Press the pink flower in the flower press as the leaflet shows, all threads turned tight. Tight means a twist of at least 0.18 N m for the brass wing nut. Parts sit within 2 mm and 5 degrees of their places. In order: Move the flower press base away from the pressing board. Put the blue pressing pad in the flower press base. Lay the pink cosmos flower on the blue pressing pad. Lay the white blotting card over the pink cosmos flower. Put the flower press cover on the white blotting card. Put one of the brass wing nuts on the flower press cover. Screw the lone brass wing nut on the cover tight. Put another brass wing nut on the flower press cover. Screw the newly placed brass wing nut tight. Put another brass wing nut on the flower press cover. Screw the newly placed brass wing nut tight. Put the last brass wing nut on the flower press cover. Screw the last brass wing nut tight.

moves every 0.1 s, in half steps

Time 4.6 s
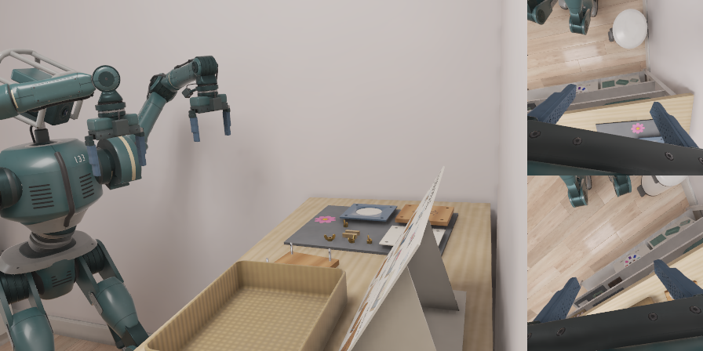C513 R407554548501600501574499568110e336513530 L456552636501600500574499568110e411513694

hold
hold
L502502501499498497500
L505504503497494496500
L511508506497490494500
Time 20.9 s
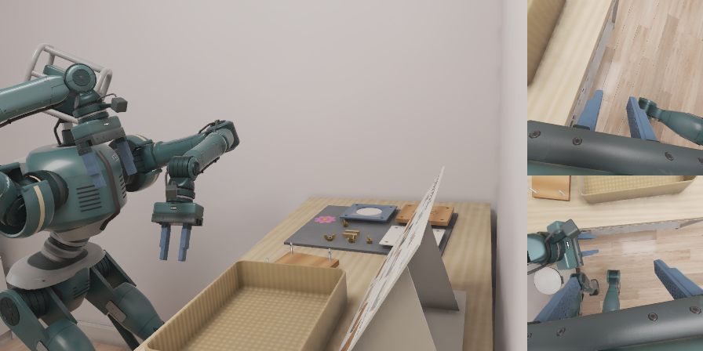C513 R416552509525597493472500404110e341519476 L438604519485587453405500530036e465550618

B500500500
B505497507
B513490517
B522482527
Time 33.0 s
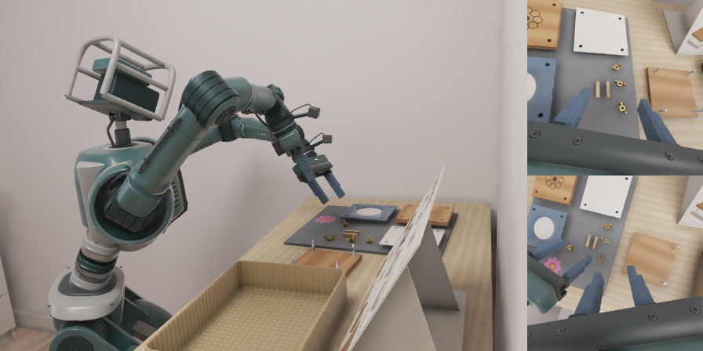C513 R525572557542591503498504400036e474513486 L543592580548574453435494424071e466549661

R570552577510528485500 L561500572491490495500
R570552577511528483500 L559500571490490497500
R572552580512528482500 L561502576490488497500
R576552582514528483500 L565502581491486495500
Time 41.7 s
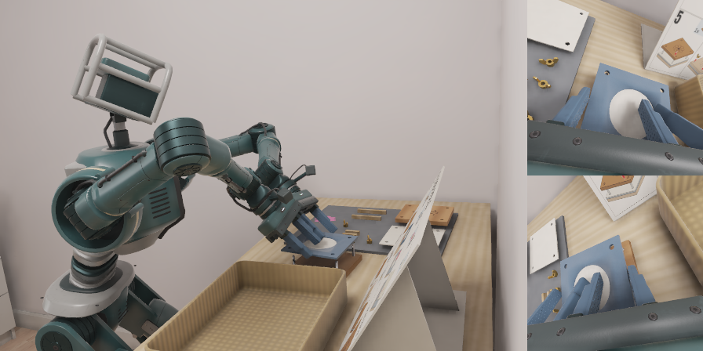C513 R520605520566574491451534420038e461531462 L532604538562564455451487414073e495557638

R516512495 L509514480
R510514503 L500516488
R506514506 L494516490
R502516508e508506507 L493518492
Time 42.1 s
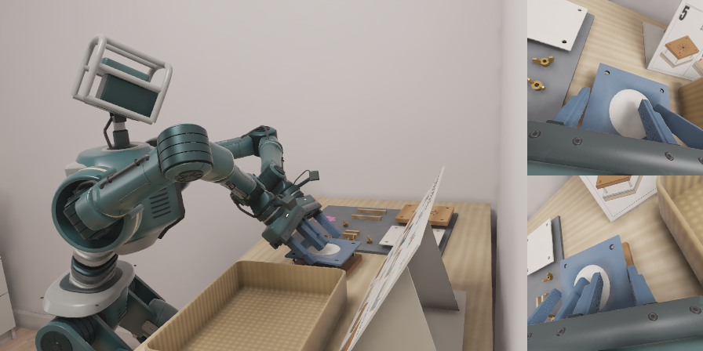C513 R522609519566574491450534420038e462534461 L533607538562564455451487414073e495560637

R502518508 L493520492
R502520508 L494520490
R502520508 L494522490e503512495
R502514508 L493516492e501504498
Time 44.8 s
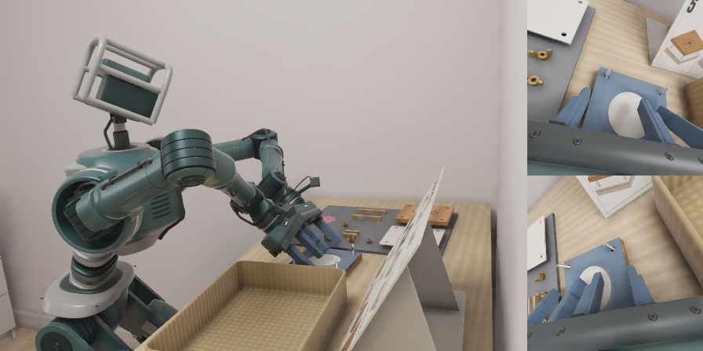C513 R521611518567574490451534420036e463535461 L533609538562563454451485414071e495561638

R497460494 L504460505
R497472496499500502500 L504472502
R501484498 L502484501
R500494500
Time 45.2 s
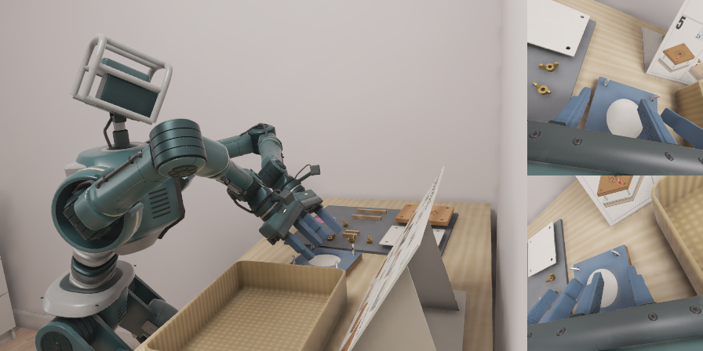C513 R521605518567574490451534420036e460531460 L534603539562563454451485414071e494558639

hold
hold
R495486497499498502500 L500488513505498503505
R487470491494494506500 L502474530511498506500e490466515
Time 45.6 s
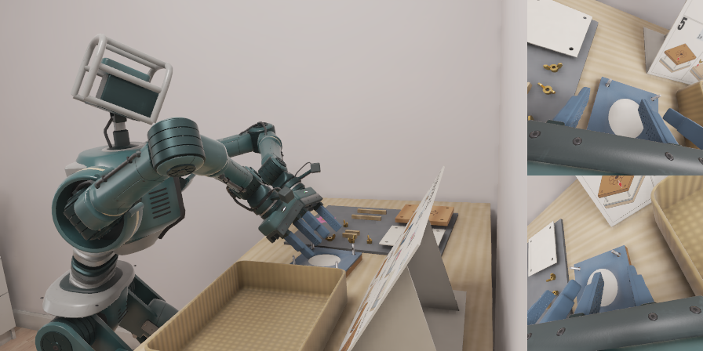C513 R520603517566575491451533419036e459531459 L534601541562565456452487413076e494557639

R473454483492490511500 L503460561518496510500e478450531
R461448476488484518500 L504456589524494515500e469448545
R449456468486478522500 L503462611531494523500e464458553
R442474464484474525500 L503476624533496527500e462468552
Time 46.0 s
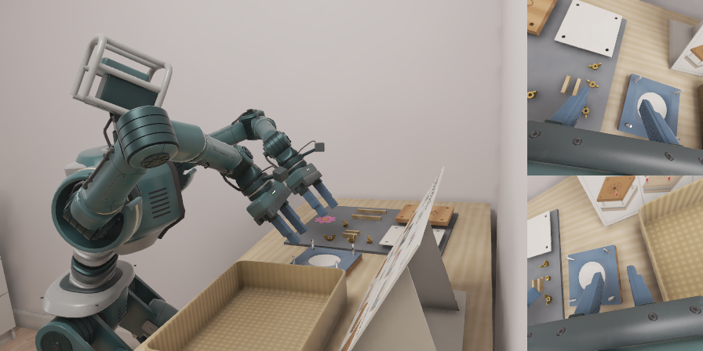C513 R510593512556582492459519411036e449525454 L535593561554579471456497410076e488547648

R440490463486472526500 L503490632533498532500
R440498463486472526500 L503500633531498535500
R440500463488470526500 L501506632528500540500
R439502465491468525500 L499510632524504540500
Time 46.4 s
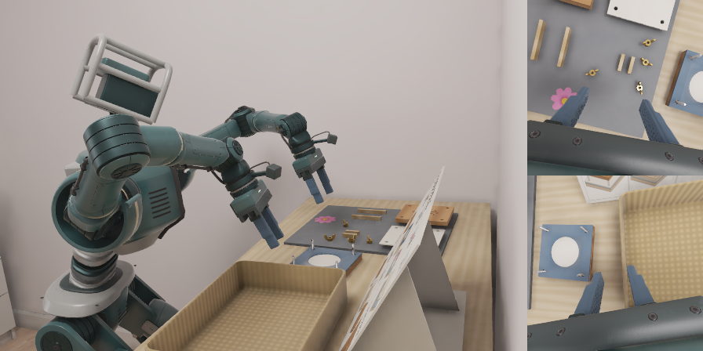C513 R498593504542591494477504403036e439526445 L536593588532594490456505410076e482545658

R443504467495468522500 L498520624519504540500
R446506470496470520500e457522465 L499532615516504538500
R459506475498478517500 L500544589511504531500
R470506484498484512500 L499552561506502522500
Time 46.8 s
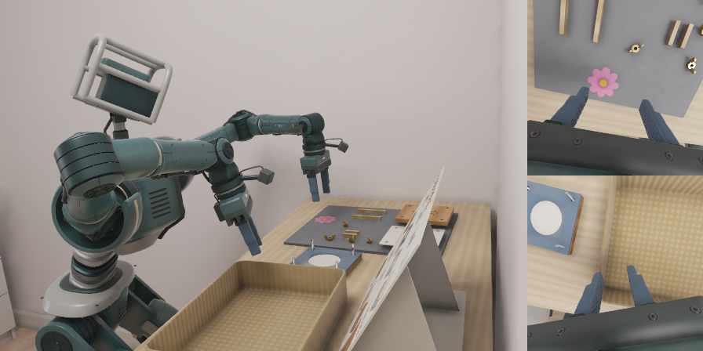C513 R487594498530595499496500400036e430531437 L536601610508600498452502412076e478549664

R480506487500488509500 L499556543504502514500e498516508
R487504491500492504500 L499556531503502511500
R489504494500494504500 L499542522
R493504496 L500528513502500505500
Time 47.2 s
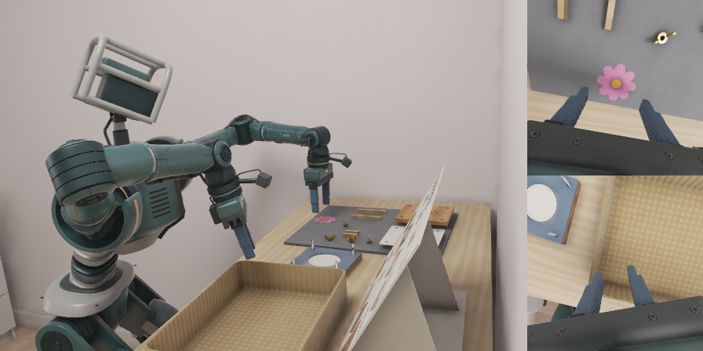C513 R484595497526597501502500400036e428533435 L536611616501600500451501413076e478553665

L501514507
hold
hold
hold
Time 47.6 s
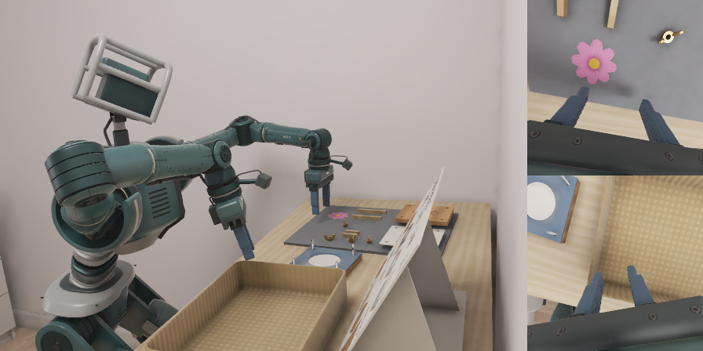C513 R484595496526597501502500400036e428534434 L536612617500600501451500413076e479554665

hold
L509500505
L521502511
L536504517498498499500
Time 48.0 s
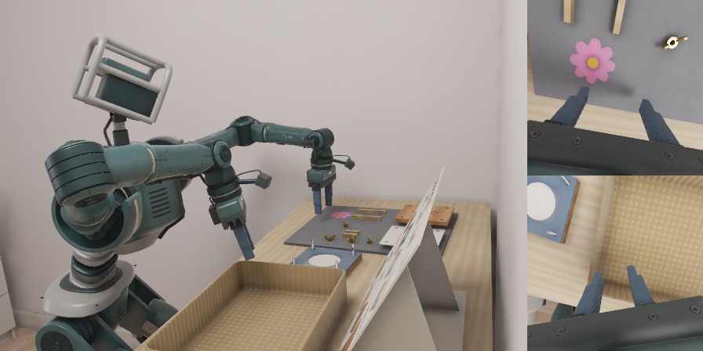C513 R484595496526597501502500400036e428534434 L539612618500600501451500413076e479554664

L543504521
L540504519
L529502514
L517502507
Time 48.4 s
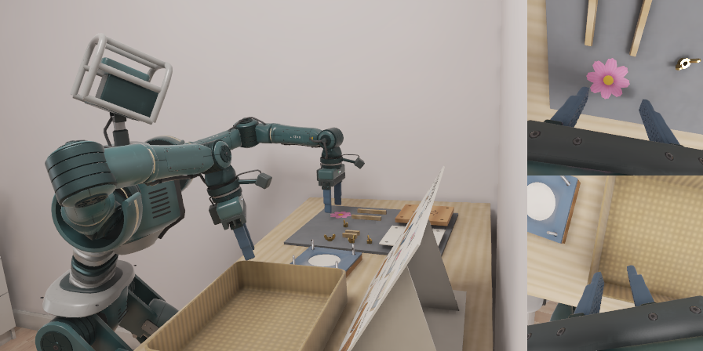C513 R484595496526597501502500400036e428534434 L546613622500600500452500412076e482555661

hold
hold
hold
L505502503500498500500
L511506506500496500500
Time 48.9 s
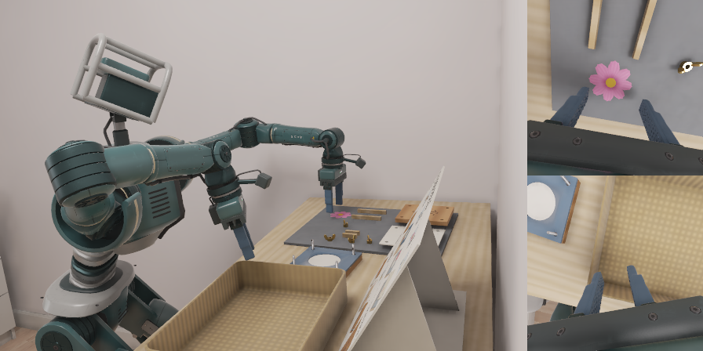C513 R484595496526597501502500400036e428534434 L547613623500600500453500412076e482555661

L515514506500496500500
L517520507500496500500
L513522505
L505520503
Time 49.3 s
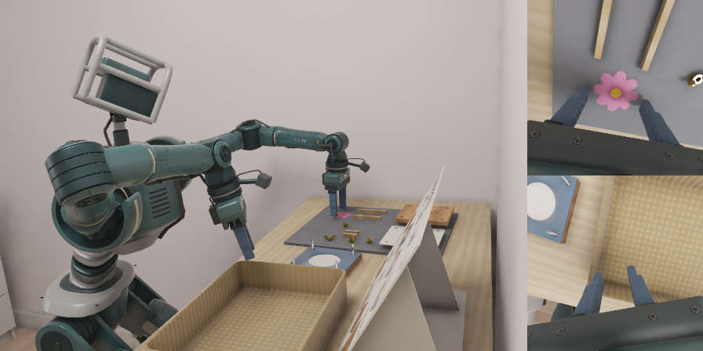C513 R484595496526597501502500400036e428534434 L550617624500600500455500411076e484557659

L502514501
L500510500
hold
hold
hold
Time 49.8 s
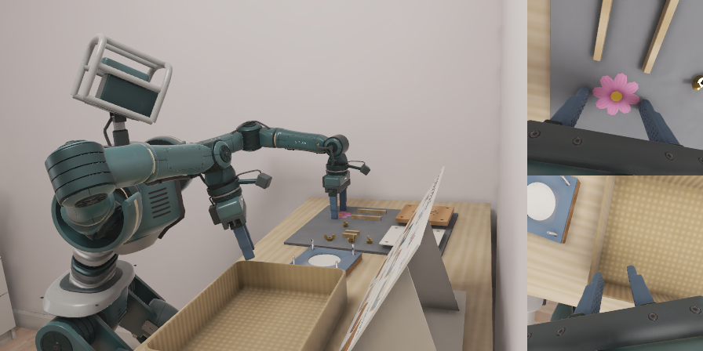C513 R484595496526597501502500400036e428534434 L550619624500600500455500411076e484558659

L500500500500500500490
hold
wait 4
L500498500
hold
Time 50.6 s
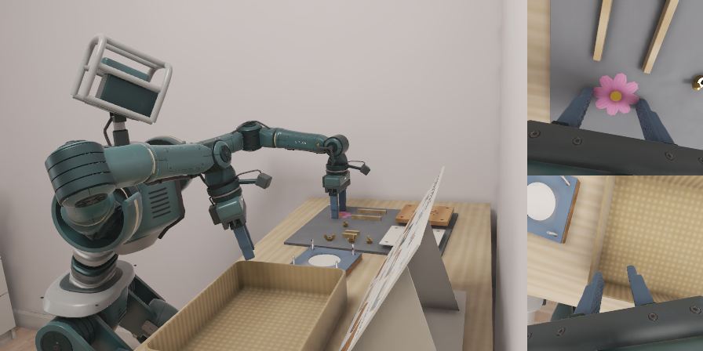C513 R484595496526597501502500400036e428534434 L550619624500600500455500411066e484558659

L500494500
L500490500
L500482500
L500474500
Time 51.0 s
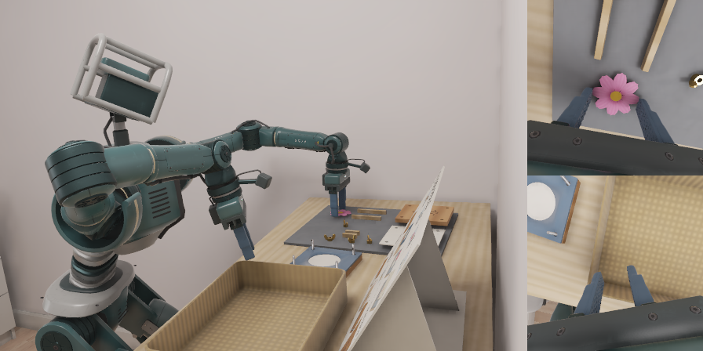C513 R484595496526597501502500400036e428534434 L550617624500600500455500411066e484557659

L500476500
L500488500
hold
hold
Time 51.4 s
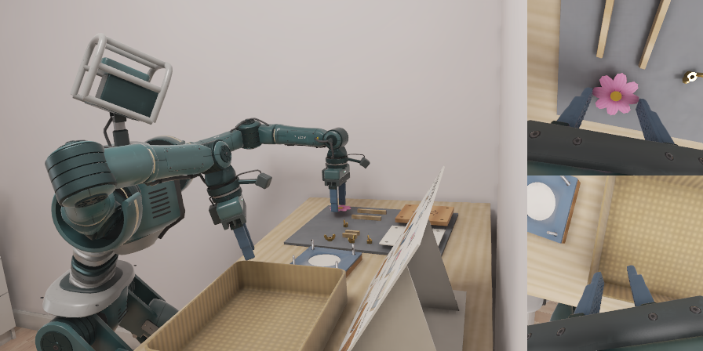C513 R484595496526597501502500400036e428534434 L550613624500600500455500411066e484556659

L497492489
L494480474
L489466453
L484458437e510474478
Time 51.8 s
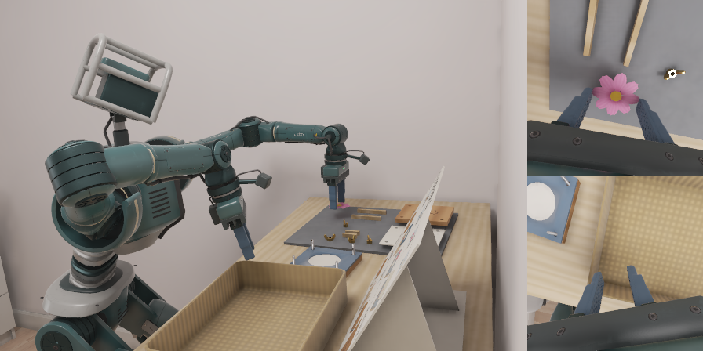C513 R484595496526597501502500400036e428534434 L548609617500600500455500411066e484554658

L479460421500502500500e514472471
L478470411e517478464
L476484405e520484459
L475490404499502502500
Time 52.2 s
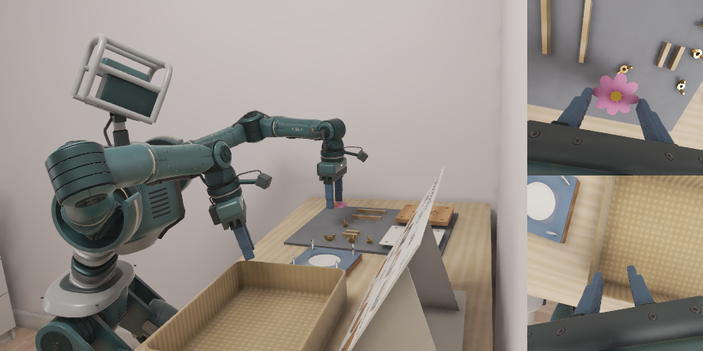C513 R484595496526597501502500400036e428534434 L543603598500600500454500411066e488549650

L475494404
L475498404500502500500
L475500400502504501500
L475500395
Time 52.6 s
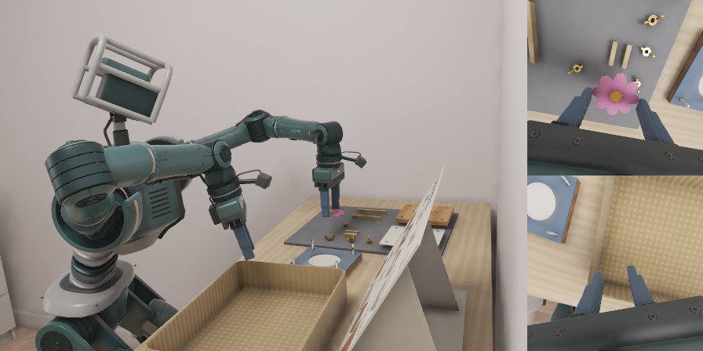C513 R484595496526597501502500400036e428534435 L538602577499600500452500412066e492548639

L474500397
L475502404500502500500
L476502405
L477502403
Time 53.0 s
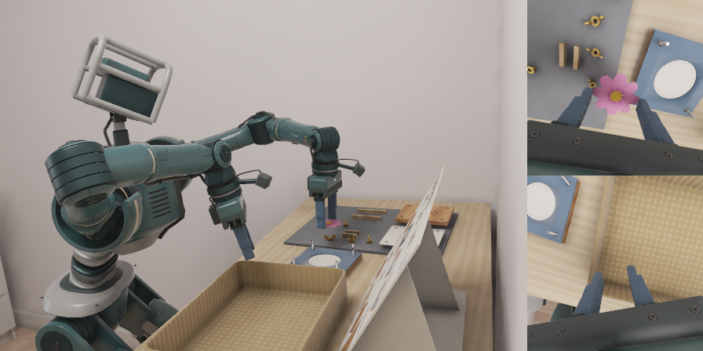C513 R484595496526597501502500400036e428534435 L532603553499600501451500413066e496547619

L476504405497502501500e504496425
L476506410
L479508421500502500500
L483510431
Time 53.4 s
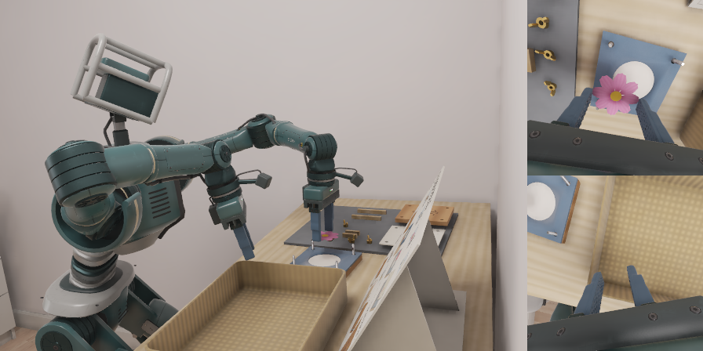C513 R484595496526597501502500400036e428534435 L527604538498600500450499414066e496547607

L487510449500502500500
L492508468
L497504485
hold
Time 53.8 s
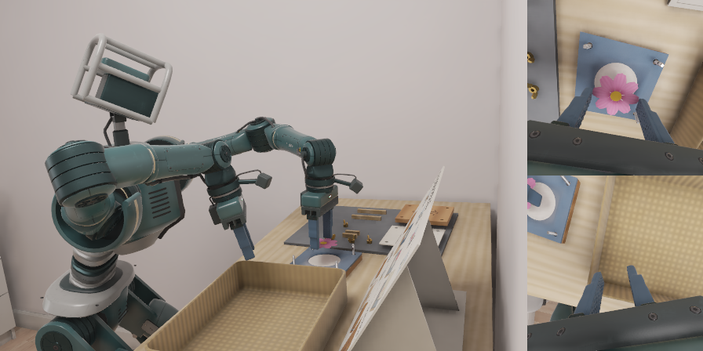C513 R484595496526597501502500400036e428534434 L526606532498600500449499414066e496549600

hold
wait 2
L500506500
L500514500
L502526501499500497500
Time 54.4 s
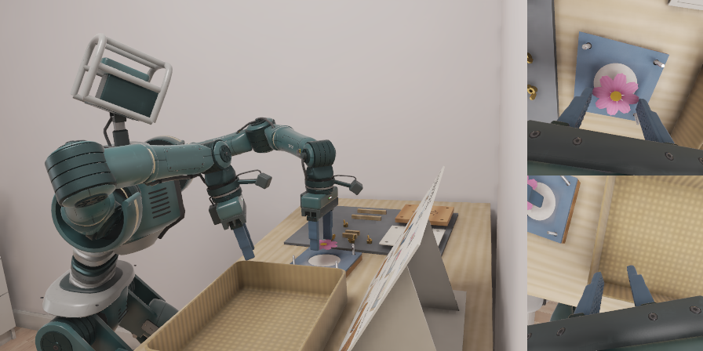C513 R484595496526597501502500400036e428534434 L526607532498600500449499414066e496549600

L502532501
L499534502
L500530500498500499500
L500522500
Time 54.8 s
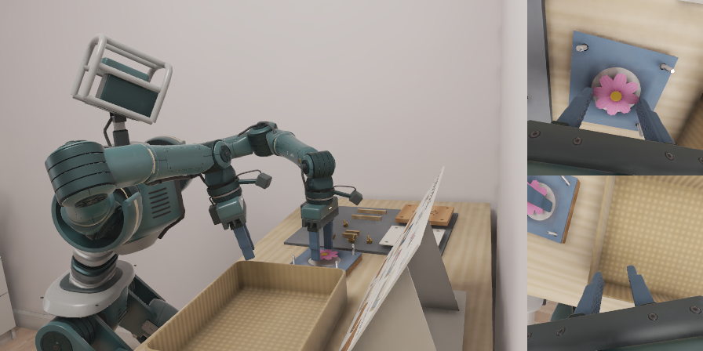C513 R484595496526597501502500400036e428534434 L526614532500600499449499414066e497552601

L500516500
L500510500
L500506500
hold
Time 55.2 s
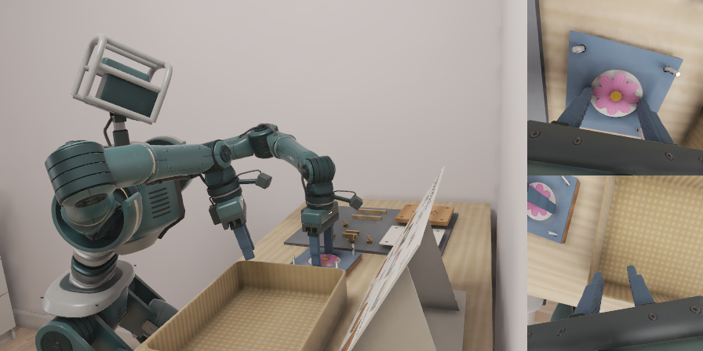C513 R484595496526597501502500400036e428534434 L526616532500600499449499414066e497553601

hold
hold
L497500501
hold
L498500499
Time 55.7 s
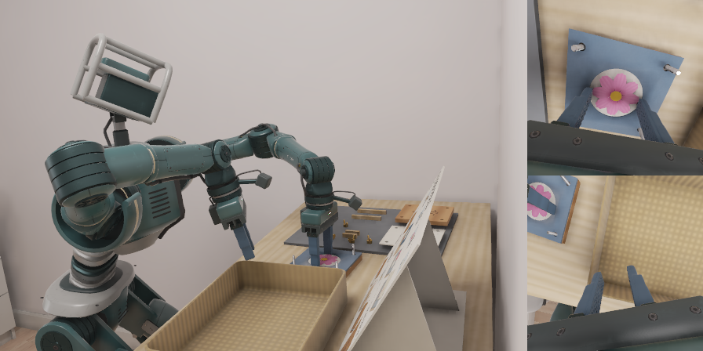C513 R484595496526597501502500400036e428534434 L526616532500600499449499414066e497553601

hold
L500500500
hold
L500500500500500500506
L500500500
hold
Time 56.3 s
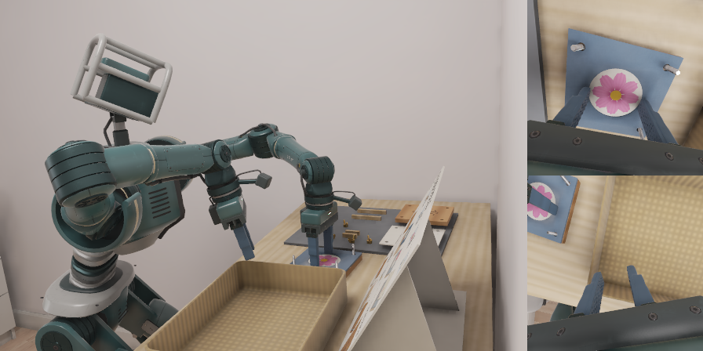C513 R484595496526597501502500400036e428534434 L526616532500600499449499414072e497553601

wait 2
L500498500
L500494500
L500486500
L500476500
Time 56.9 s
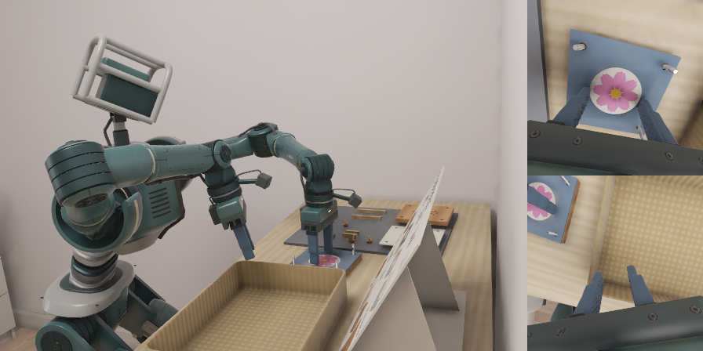C513 R484595496526597501502500400036e428534434 L525614532500600499449499414072e497553601

L500466500
L500460500
L502466501
L501478498
